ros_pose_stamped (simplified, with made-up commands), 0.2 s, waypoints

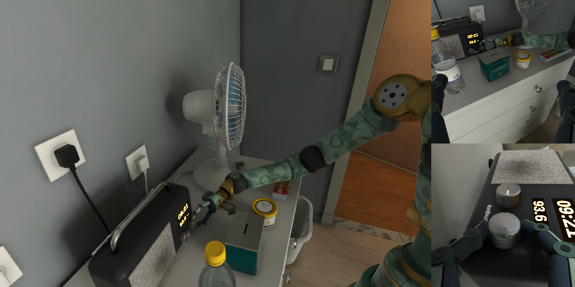R 533 -268 55, 88 45 -12, 8 9 99, 21, tips 0 -15 96, 0 17 97. L 324 101 246, 26 -94 -24, -96 -25 -9, 83, tips 0 50 96, 0 -49 97. Camera 622 166 521, -30 -83 -48, -93 36 -5
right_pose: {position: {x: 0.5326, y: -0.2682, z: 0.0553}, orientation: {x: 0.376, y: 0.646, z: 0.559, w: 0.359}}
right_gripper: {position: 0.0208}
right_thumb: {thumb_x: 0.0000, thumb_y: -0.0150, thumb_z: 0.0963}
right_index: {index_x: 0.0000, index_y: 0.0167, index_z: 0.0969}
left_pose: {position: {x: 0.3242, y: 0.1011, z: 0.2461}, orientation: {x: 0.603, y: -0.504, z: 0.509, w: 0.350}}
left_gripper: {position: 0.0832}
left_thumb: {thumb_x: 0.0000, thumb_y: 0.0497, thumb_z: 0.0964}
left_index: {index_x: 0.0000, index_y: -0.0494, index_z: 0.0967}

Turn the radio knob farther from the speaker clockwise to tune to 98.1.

right_pose: {position: {x: 0.5320, y: -0.2677, z: 0.0556}, orientation: {x: 0.375, y: 0.647, z: 0.559, w: 0.358}}
right_gripper: {position: 0.0061}
right_thumb: {thumb_x: 0.0000, thumb_y: -0.0050, thumb_z: 0.0932}
right_index: {index_x: 0.0000, index_y: 0.0017, index_z: 0.0919}
left_pose: {position: {x: 0.3241, y: 0.1012, z: 0.2461}, orientation: {x: 0.604, y: -0.504, z: 0.509, w: 0.350}}
